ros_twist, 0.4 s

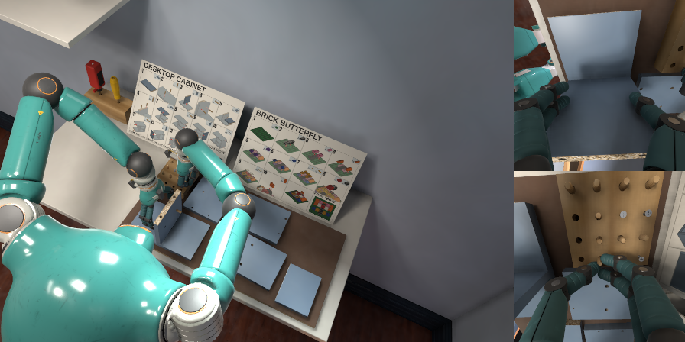R 512 62 63, 0 0 -100, 100 1 0, 0, tips 0 -7 145, 12 10 147, -12 5 145. L 344 56 107, 1 -24 -97, 99 -10 3, 87, tips 0 53 145, 12 -51 147, -12 -52 146. Base. Camera -193 -351 1284, 58 14 -80, 41 -90 13

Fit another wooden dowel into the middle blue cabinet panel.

right_twist: {linear: {x: 0.000, y: 0.000, z: 0.070}, angular: {x: 0.00, y: 0.00, z: 0.00}}
right_gripper: {position: 0.000}
right_thumb: {thumb_x: 0.000, thumb_y: 0.000, thumb_z: 0.000}
right_index: {index_x: 0.000, index_y: -0.002, index_z: -0.001}
right_middle: {middle_x: 0.000, middle_y: 0.000, middle_z: 0.000}
left_twist: {linear: {x: 0.000, y: 0.000, z: 0.000}, angular: {x: 0.00, y: 0.00, z: 0.00}}
left_gripper: {position: 0.087}
left_thumb: {thumb_x: 0.000, thumb_y: 0.000, thumb_z: 0.000}
left_index: {index_x: 0.000, index_y: 0.000, index_z: 0.000}
left_middle: {middle_x: 0.000, middle_y: 0.000, middle_z: 0.000}
cmd_vel: {linear: {x: 0.000, y: 0.000}, angular: {z: 0.000}}
